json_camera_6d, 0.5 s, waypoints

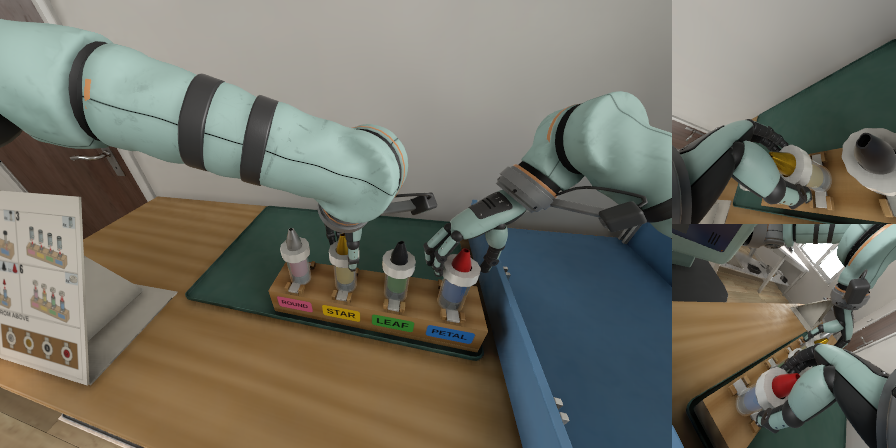R 183 62 360, 5 82 57, -100 4 4, 55, tips 13 6 105, 18 73 105, 3 73 105. L 14 44 404, 7 82 57, 32 52 -79, 54, tips 13 -6 105, 18 -73 105, 3 -72 105. Base. Head 14 21. Camera 1276, -6 -82 -57
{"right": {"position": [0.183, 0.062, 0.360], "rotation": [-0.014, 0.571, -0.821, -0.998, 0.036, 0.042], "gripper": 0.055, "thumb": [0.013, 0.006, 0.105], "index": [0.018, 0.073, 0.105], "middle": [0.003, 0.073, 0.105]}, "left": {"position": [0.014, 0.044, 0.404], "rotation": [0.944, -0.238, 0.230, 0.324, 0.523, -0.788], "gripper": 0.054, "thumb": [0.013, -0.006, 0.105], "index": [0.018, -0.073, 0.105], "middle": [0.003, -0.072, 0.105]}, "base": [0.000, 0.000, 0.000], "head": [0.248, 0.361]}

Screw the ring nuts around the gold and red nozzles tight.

{"right": {"position": [0.182, 0.062, 0.359], "rotation": [0.020, 0.569, -0.822, -0.998, 0.059, 0.016], "gripper": 0.031, "thumb": [0.013, 0.015, 0.104], "index": [0.018, 0.064, 0.105], "middle": [0.004, 0.067, 0.105]}, "left": {"position": [0.012, 0.044, 0.403], "rotation": [0.932, -0.254, 0.260, 0.358, 0.519, -0.776], "gripper": 0.030, "thumb": [0.013, -0.022, 0.103], "index": [0.018, -0.060, 0.104], "middle": [0.003, -0.065, 0.105]}, "base": [0.000, 0.000, 0.000], "head": [0.247, 0.359]}
